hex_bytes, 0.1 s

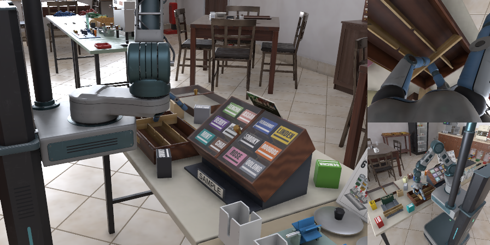R -106 523 1378, 0 100 1, -43 -1 90, 0, tips 0 -9 156, 129 0 133, 0 8 157, -126 0 136. Base. Camera 594, 0 37 93, 100 -1 0

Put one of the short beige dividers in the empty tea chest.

800805822800800800FFF800800800800800800800800800800800800800800800
